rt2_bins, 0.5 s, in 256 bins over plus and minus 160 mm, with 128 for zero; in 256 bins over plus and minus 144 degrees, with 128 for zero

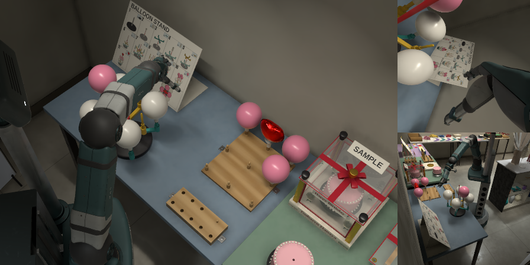R 363 593 342, 56 11 -82, -20 98 0, 96, tips 15 -13 123, 21 104 125, 4 107 125. Base. Camera 243 -533 1597, 11 57 -82, 98 -18 1

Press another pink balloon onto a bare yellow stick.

0 215 110 94 128 128 120 0 128 128 128 128 128 128 128 128 128 128 128 128
